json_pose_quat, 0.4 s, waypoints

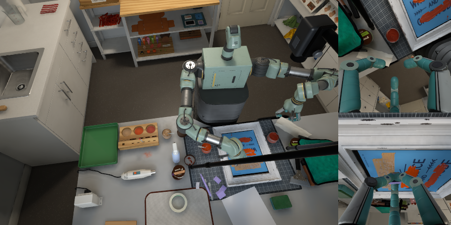R 533 60 59, -3 34 -94, -91 38 17, 1, tips 0 -8 146, 6 1 146, -10 6 147. L 331 329 220, 0 0 -100, 10 -100 0, 44, tips 0 30 133, 26 -15 133, -26 -15 133. Base. Camera 950 -287 1280, -53 -5 -84, 0 100 -7
{"right": {"position": [0.533, 0.060, 0.059], "rotation": [0.079, -0.533, 0.828, 0.154], "gripper": 0.001, "thumb": [0.000, -0.008, 0.146], "index": [0.006, 0.001, 0.146], "middle": [-0.010, 0.006, 0.147]}, "left": {"position": [0.331, 0.329, 0.220], "rotation": [0.001, 0.999, 0.048, 0.001], "gripper": 0.044, "thumb": [0.000, 0.030, 0.133], "index": [0.026, -0.015, 0.133], "middle": [-0.026, -0.015, 0.133]}, "base": [0.000, 0.000, 0.000]}

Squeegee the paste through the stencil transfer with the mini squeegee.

{"right": {"position": [0.492, 0.161, 0.056], "gripper": 0.000, "thumb": [0.000, 0.003, 0.140], "index": [-0.008, -0.005, 0.137], "middle": [0.006, -0.004, 0.137]}, "left": {"middle": [-0.026, -0.016, 0.133]}}
